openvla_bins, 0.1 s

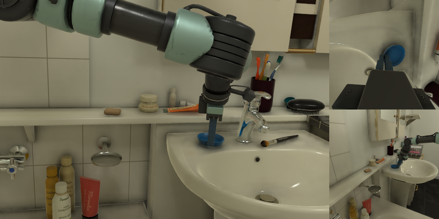R 127 84 945, -1 81 59, 14 -58 80, 3. Camera 1180, 5 -96 -27

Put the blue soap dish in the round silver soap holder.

122 123 125 128 128 128 0
